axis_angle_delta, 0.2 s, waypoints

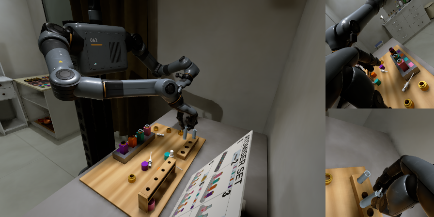R 600 83 123, 1 1 -100, 62 78 1, 8, tips 17 35 123, 25 61 125, 6 57 124, -13 42 57. L 447 193 181, 5 -34 -94, -12 93 -35, 96, tips 17 13 122, 29 -106 123, 6 -107 125, -18 -107 121. Camera 925 -482 493, -58 70 -40, 76 65 4

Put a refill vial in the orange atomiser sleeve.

right position: -3.4 -4.1 1.5; rotation: 0.12 0.03 0.99 4.0; gripper: 0.0; thumb: 0.3 2.5 -1.0; index: -0.1 -1.4 -0.5; middle: 0.0 -1.1 -0.6; ring: 0.0 0.1 -0.1
left position: 0.0 -0.1 0.0; rotation: 0.95 -0.28 -0.12 0.1; thumb: 0.0 0.0 0.0; middle: 0.0 0.0 0.0; ring: 0.0 0.0 0.0
